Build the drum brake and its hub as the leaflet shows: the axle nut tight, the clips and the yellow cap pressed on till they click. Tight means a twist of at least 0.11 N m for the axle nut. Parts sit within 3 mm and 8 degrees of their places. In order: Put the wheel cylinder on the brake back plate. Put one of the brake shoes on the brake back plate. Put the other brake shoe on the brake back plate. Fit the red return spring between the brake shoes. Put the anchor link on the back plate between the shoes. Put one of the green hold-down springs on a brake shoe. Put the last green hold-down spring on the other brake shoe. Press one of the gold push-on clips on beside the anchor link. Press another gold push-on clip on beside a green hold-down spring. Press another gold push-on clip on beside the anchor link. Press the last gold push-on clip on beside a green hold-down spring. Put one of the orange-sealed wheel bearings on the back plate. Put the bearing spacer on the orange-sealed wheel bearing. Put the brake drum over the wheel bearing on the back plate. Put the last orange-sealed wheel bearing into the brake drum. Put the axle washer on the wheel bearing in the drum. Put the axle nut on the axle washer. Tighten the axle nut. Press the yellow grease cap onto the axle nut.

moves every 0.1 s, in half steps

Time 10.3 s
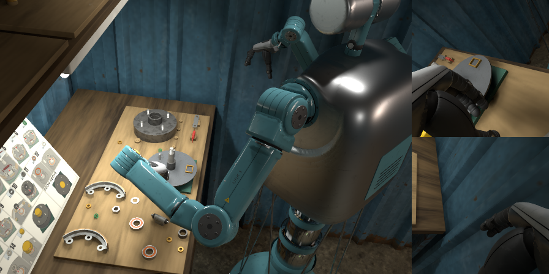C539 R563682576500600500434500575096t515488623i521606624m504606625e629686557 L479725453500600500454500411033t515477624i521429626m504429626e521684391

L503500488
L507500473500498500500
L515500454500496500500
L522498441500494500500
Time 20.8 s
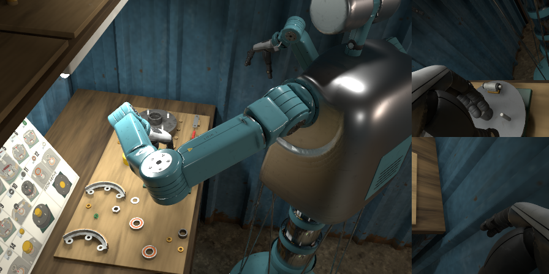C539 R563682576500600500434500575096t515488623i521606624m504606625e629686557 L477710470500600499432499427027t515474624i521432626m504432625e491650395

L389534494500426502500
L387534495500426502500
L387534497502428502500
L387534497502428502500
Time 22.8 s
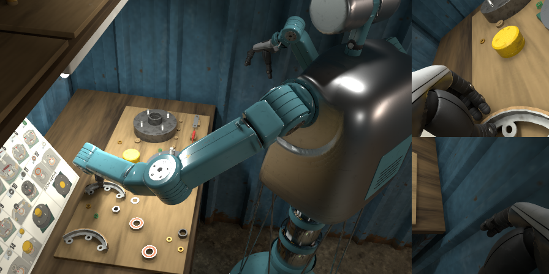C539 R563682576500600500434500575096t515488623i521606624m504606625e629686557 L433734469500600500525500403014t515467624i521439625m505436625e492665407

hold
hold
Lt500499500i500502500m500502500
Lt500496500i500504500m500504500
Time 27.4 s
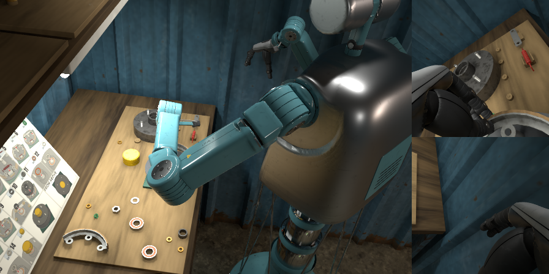C539 R563682576500600500434500575096t515488623i521606624m504606625e629686557 L483719506501600500527500404000t514462624i520448626m503447625e493669411

L500502500504494496500
L502504502504494496500
L502504500502496496500
L500504500502498496500
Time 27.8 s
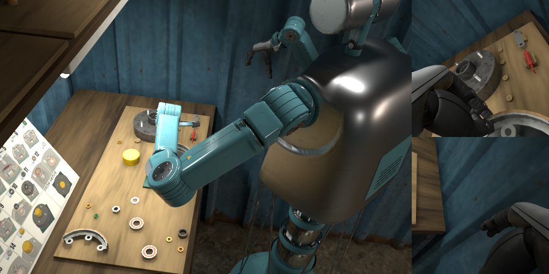C539 R563682576500600500434500575096t515488623i521606624m504606625e629686557 L484720507505600502530501405000t514462624i520448626m503447625e494670410

L500504500
L500506500500498498500
L500506500
L500508500t506473488i499519491
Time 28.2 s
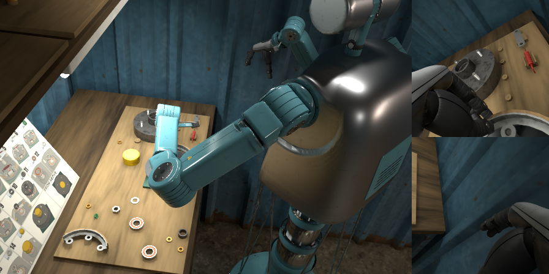C539 R563682576500600500434500575096t515488623i521606624m504606625e629686557 L484721507506600503531500405000t514462624i520448626m503447625e494670410

L500508500
L500508500
L500508500
L502508500
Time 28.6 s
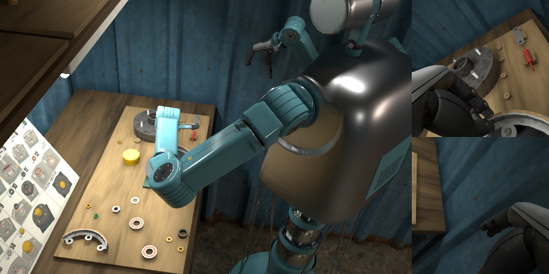C539 R563682576500600500434500575096t515488623i521606624m504606625e629686557 L483723507506600503532501405000t514462624i522449625m503447625e495671410

L502508500
L500508500
L500510500
L500508500
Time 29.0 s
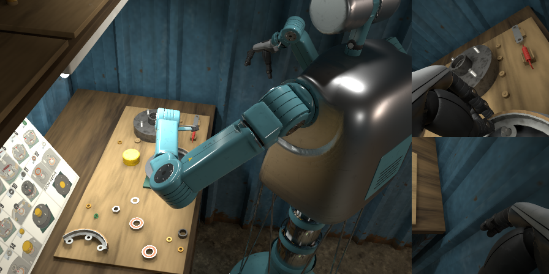C539 R563682576500600500434500575096t515488623i521606624m504606625e629686557 L484725507506600502531500405000t514462624i522449625m503447625e495672410

L500504500
hold
hold
L502500500t504479491i498515493m501507496
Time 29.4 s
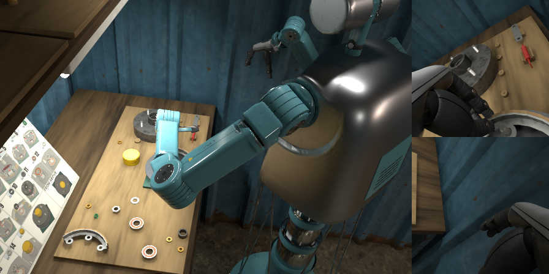C539 R563682576500600500434500575096t515488623i521606624m504606625e629686557 L484726507506600502531500405000t514462624i522449625m503447625e495672410

L502500498t501493498i499505498m501502499
Lt500501500i498499500m500499500
Lt500501500i497498500m500499500
Lt500502500i499498500m500498500
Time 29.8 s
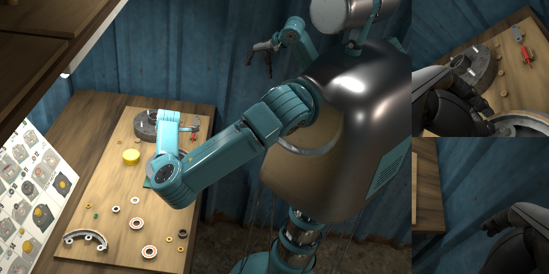C539 R563682576500600500434500575096t515488623i521606624m504606625e629686557 L484726506506600503531501405004t514464624i523446626m503445625e495672410

Lt500502500i499498500m500498500
Lt500505500i499493500m500495500
Lt501504500i499492499m500494500
Lt501502500m501496500
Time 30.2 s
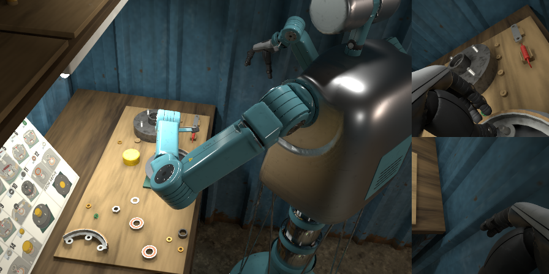C539 R563682576500600500434500575096t515488623i521606624m504606625e629686557 L484726506506600502531500405014t514468624i522439625m503439625e495672410

Li500498500
hold
hold
L500480500t500502500i499498500m500497500
L498460498500498500500e485480496
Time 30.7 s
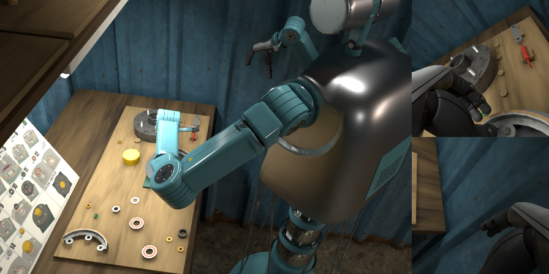C539 R563682576500600500434500575096t515488623i521606624m504606625e629686557 L484724506506600502531500405016t515468624i521438625m504438625e495671410

L489446493498484500500t500502500
L480446484496468500500i500499500
L467464472492448503500
L457488459491432505500
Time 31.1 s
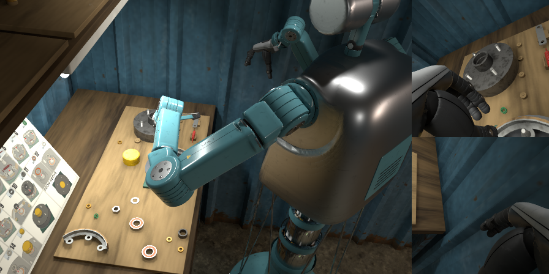C539 R563682576500600500434500575096t515488623i521606624m504606625e629686557 L479714503505600501552498415019t515470624i521436625m504436625e493668408

L454502447492426505500
L453506437493424507500
L453508423493424507500
L453510409493426507500
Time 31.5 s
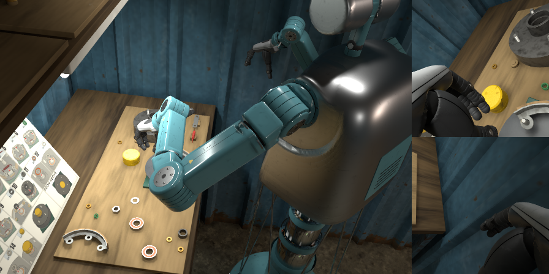C539 R563682576500600500434500575096t515488623i521606624m504606625e629686557 L469715489501600497589498455019t515470624i521436625m504436625e495670406

L456512396493430509500
L457512390493432509500
L459514388493434509500e508482465
L459514388493434511500
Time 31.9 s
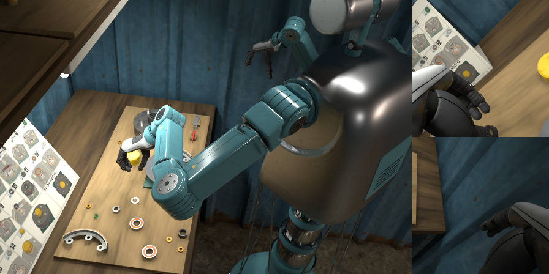C539 R563682576500600500434500575096t515488623i521606624m504606625e629686557 L460717467498600493600503504019t515470624i521436625m504436625e498667398

L459514388495434511500
L459514386497434510500
L459514386497434510500
L459514388497434512500
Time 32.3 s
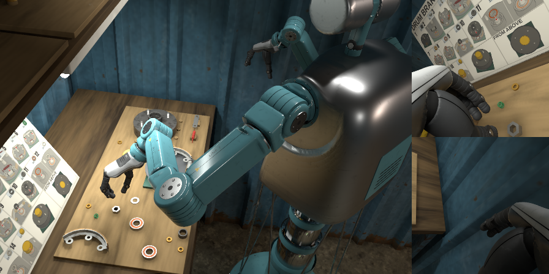C539 R563682576500600500434500575096t515488623i521606624m504606625e629686557 L450720443494599490586510550020t515470624i521436625m504436625e500665392

L462514392497436512500e507496487
L465514399497440510500e505498491
L473510423499454508500
L482506452499472506500
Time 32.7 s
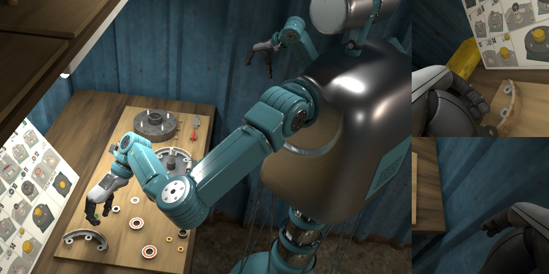C539 R563682576500600500434500575096t515488623i521606624m504606625e629686557 L443722422491599486556516581020t515470624i521436625m504436625e501664390

L493504477498486502500
hold
hold
L500500500
L500502500
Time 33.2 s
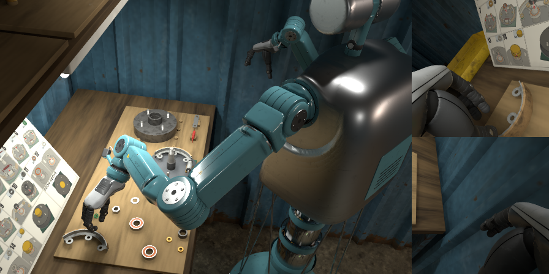C539 R563682576500600500434500575096t515488623i521606624m504606625e629686557 L442723419491598485551517584020t515470624i521436625m504436625e501665390

L500514500
L500528500500502502500
L500544498
L502552498
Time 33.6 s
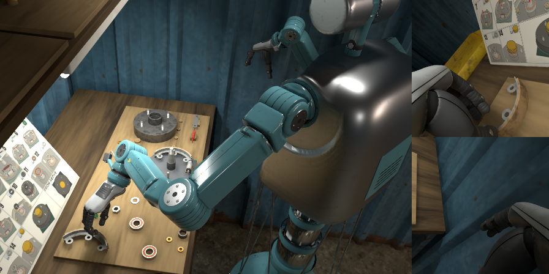C539 R563682576500600500434500575096t515488623i521606624m504606625e629686557 L442728419491598485552518584020t515470624i521436625m504436625e503668391

L502540500
L500522502
L500510500
hold
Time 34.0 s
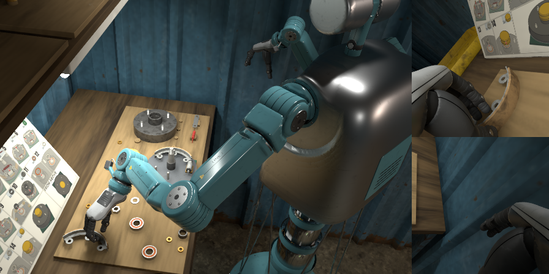C539 R563682576500600500434500575096t515488623i521606624m504606625e629686557 L442734419490598485552518584020t515470624i521436625m504436625e504671393

hold
hold
Lt500495500i500505500m500504500
hold
Li500505500m500504500
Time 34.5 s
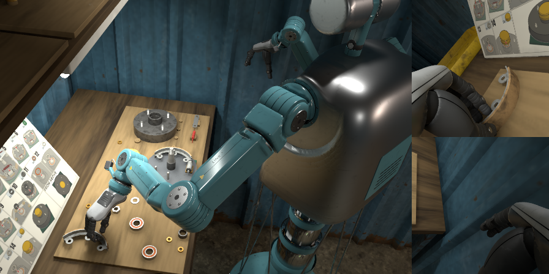C539 R563682576500600500434500575096t515488623i521606624m504606625e629686557 L442734419490598485552518584012t515466624i521440625m504439625e504671393

Lt500496500i500505500m500505500
Lt500496500i500505500
Lt500496500i500506500m500505500
Lt500501500i500506500m500505500
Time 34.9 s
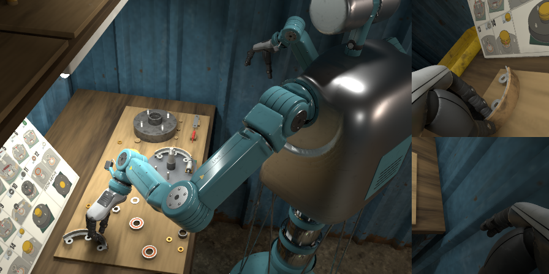C539 R563682576500600500434500575096t515488623i521606624m504606625e629686557 L442734419490598485552518584004t515463625i521445626m504444625e504671393

Li500501499m500505500
Lt501489496i499508496m500502498
Lt503477491i499513494m500503497
Lt504469487i499518492m501506496
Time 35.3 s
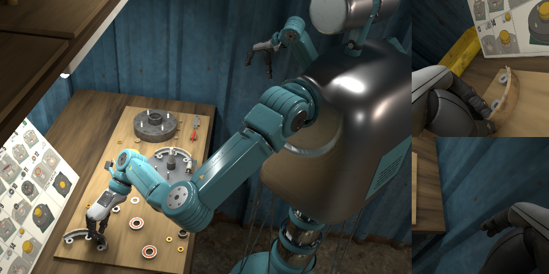C539 R563682576500600500434500575096t515488623i521606624m504606625e629686557 L442734419490598485552518584001t515462624i521447625m504445625e504671393

Lt504472488
Li499519491m501508496
hold
hold
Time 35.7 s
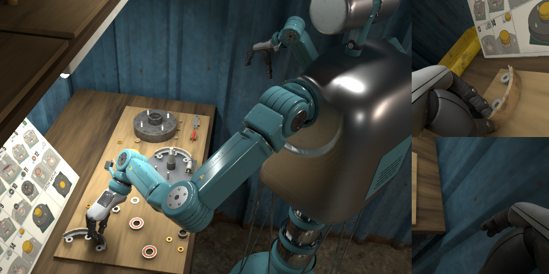C539 R563682576500600500434500575096t515488623i521606624m504606625e629686557 L442734419490598485552518584000t515461624i523447625m505445625e504671393

L500480502
L502460504500504498500
L510452513499524494500i496517492m500510495e490454469
L519456526499546492500e489436459
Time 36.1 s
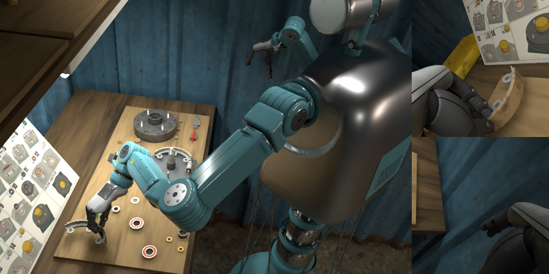C539 R563682576500600500434500575096t515488623i521606624m504606625e629686557 L443726421491599486562516577000t514461624i520447625m505445625e503666389

L526468535501564490500
L531480541503572488500t506474488i501519491m499508496
L531484543503572488500e488412469
L531486545503570488500e503440472
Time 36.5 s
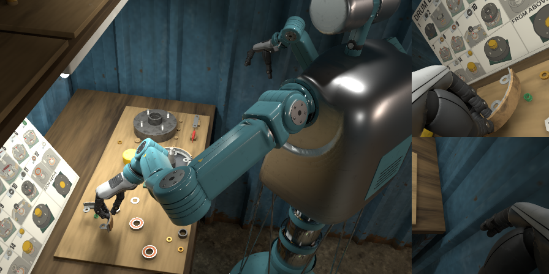C539 R563682576500600500434500575096t515488623i521606624m504606625e629686557 L450722430493599491593509536000t514461624i521447626m504445625e501649381

L531488547503572488500e524474465
L531486543505576489500e542496461
L531484541505576491500e558520457
L531484541505576493500e564538463
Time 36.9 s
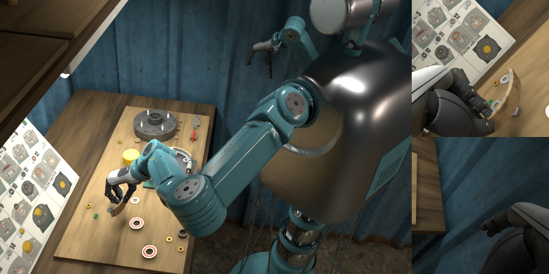C539 R563682576500600500434500575096t515488623i521606624m504606625e629686557 L457719439498600496598501481000t515461624i522447626m503445625e508647373

L531486543508576495500e557542473
L531484545508576495500e540530483
L531486543508576497500e521514492
L529486545510576497500e502498498
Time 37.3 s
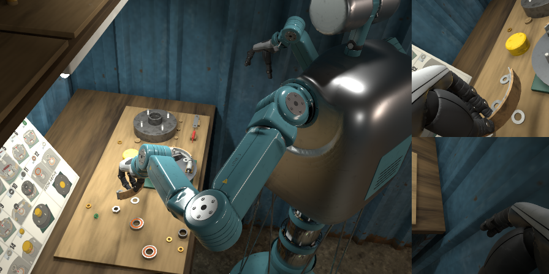C539 R563682576500600500434500575096t515488623i521606624m504606625e629686557 L464716449500600501573501431000t515461624i522447626m503445625e516652369

L531486543510576497500e489494505
L531484545510576499500e473484511
L531486545510576499500e460476519
L531486545510578499500
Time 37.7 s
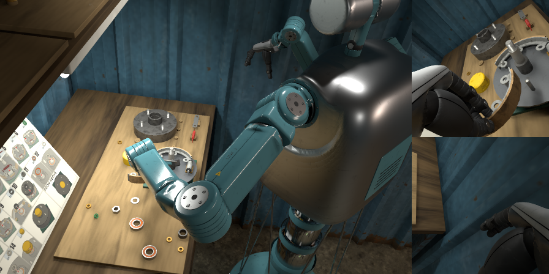C539 R563682576500600500434500575096t515488623i521606624m504606625e629686557 L470713457502600507531505405000t515461624i522447626m503445625e511649372

L531486545512578501500
L531488545512576503500
L529498539510566503500
L521510528508552503500e464504538
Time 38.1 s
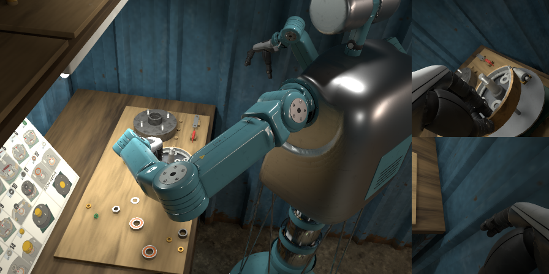C539 R563682576500600500434500575096t515488623i521606624m504606625e629686557 L478712468506599513473514405000t515461624i522447626m503445625e500645380

L516520520508544503500e488548534
L512530517506532501500e501566528
L507538511502516500500
L504530504500506500500
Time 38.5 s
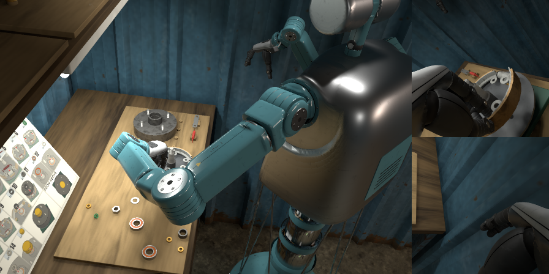C539 R563682576500600500434500575096t515488623i521606624m504606625e629686557 L480718471508599515455517412000t515461624i522447626m503445625e499655386

L502512502
hold
hold
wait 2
L500500500500498498500
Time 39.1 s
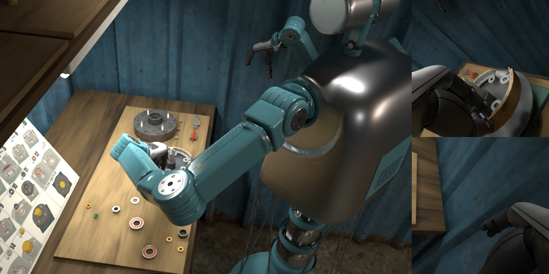C539 R563682576500600500434500575096t515488623i521606624m504606625e629686557 L480719471507599515455517412000t515461624i522447626m503445625e499657387

L500502500498498496500
L498502500497496494500
L498502502497496494500
L500504502497496494500
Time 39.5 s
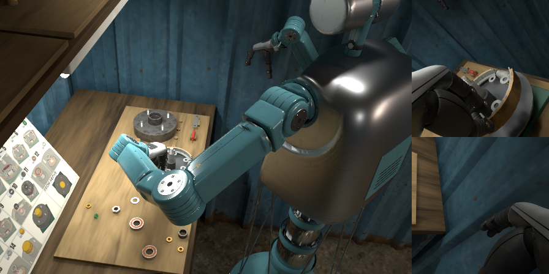C539 R563682576500600500434500575096t515488623i521606624m504606625e629686557 L480720471511599513458517411000t515461624i522447626m503445625e499658387

L500504500498496496500
L500504500498496496500
L500504500
L500504502
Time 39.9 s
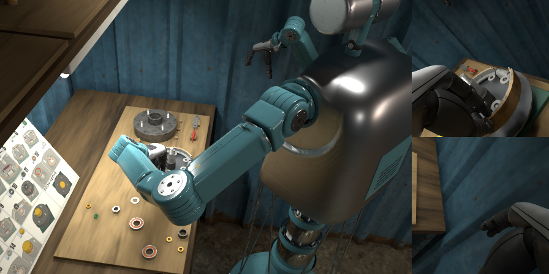C539 R563682576500600500434500575096t515488623i521606624m504606625e629686557 L480721471513598512460516410000t515461624i522447626m503445625e499658388

L500506500
L500508500
L500508500t506474488m501509496
L500508500
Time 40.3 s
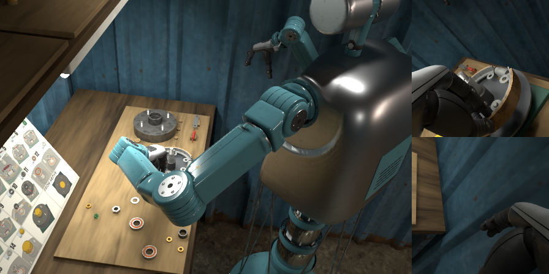C539 R563682576500600500434500575096t515488623i521606624m504606625e629686557 L480723471513598512460516410000t515461624i522447626m504445625e499660389

L500508500
L500510500
L500510498
L500508498
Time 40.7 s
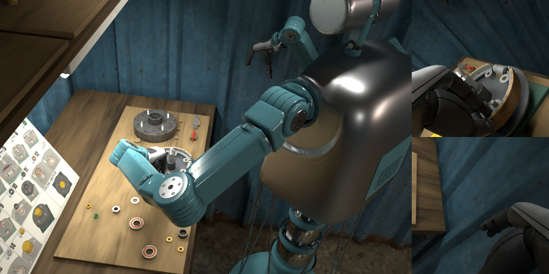C539 R563682576500600500434500575096t515488623i521606624m504606625e629686557 L480725471513598512460516410000t515461624i522447626m504445625e500661389

L500508500
L500508500
hold
L500502500
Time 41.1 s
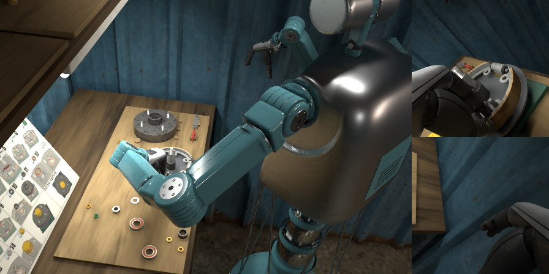C539 R563682576500600500434500575096t515488623i521606624m504606625e629686557 L480726471513598512460516410000t515461624i522447626m504445625e500662389

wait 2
Lt503484494i498512495m501505497
Lt501497499i500502499m500501499
Lt500501500i500499500m500499500
Lt500501500i500499500m499499500
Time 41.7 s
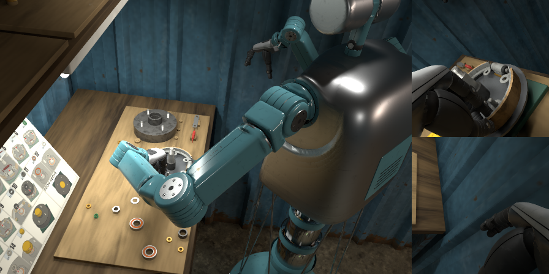C539 R563682576500600500434500575096t515488623i521606624m504606625e629686557 L480726471513598512460516410003t515463624i522445626m504444625e500662389

Lt500502500i500499500m500498500
Lt500502500i500498500m500498500
Lt500506500i500493499m500495500
Lt500504500m500496500
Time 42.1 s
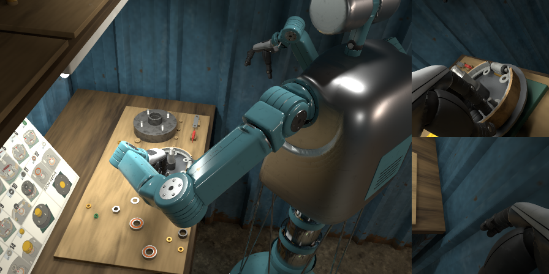C539 R563682576500600500434500575096t515488623i521606624m504606625e629686557 L480726471513598512460516410012t515467624i522441625m504440625e500662390

hold
Li499499500
L500494500
L500480500
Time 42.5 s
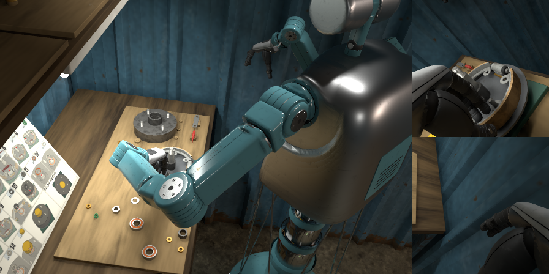C539 R563682576500600500434500575096t515488623i521606624m504606625e629686557 L480725471513598512460516410015t515468624i521438625m504438625e500662389

L500458500
L500436500
L500428500500500498500
L500440500
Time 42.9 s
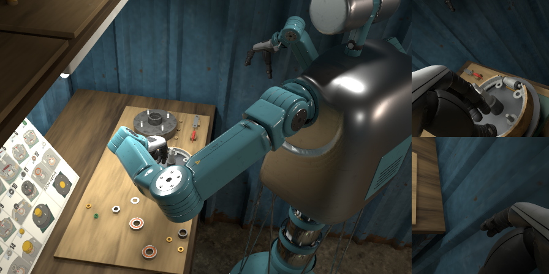C539 R563682576500600500434500575096t515488623i521606624m504606625e629686557 L480712471513598512460516410015t515468624i521438625m504438625e498654387

L500462500
L500482500
hold
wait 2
Lt500503501i500495502m500502499
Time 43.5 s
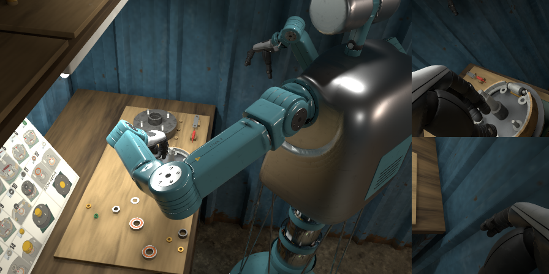C539 R563682576500600500434500575096t515488623i521606624m504606625e629686557 L480708471513598512460517410015t515468624i521438625m504438625e497651386

Lt500515502i499482503m501512489
Lt500529502i496468501m502520470
Lt501533500i495465497m502513460
Lt501529497i496475496m501505465
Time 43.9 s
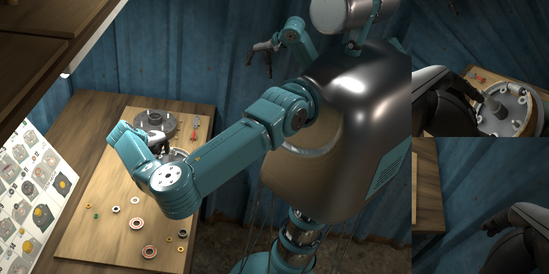C539 R563682576500600500434500575096t515488623i521606624m504606625e629686557 L480708471513598512460517410040t514489627i518413628m505456603e497651386

Lt501518496
Lm500500492
Lt500503499m500500497
hold
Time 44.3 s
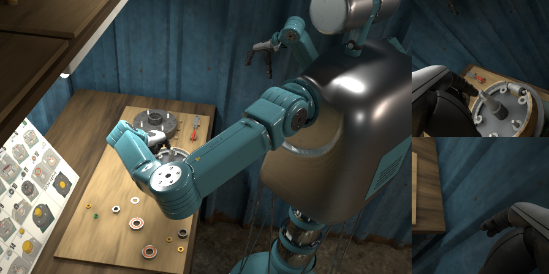C539 R563682576500600500434500575096t515488623i521606624m504606625e629686557 L480708471513598512460517410071t515512623i516396624m506457575e497651386

hold
hold
L500480500t500495501i500502500
L497460506t500491501i500508501
L487460530498496502500t500491501i500511501
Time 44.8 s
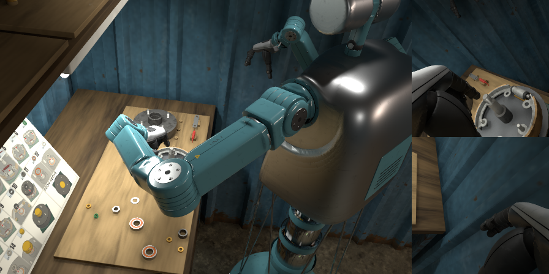C539 R563682576500600500434500575096t515488623i521606624m504606625e629686557 L479703472513598512461516410060t516505624i516404627m506457575e496648386

L478474557496492502500t499494500i499506499
L478492589494488503500t499494500
L484508612492486503500t500490500i499500500m500500499
L504522622492486505500t500498500i500499500
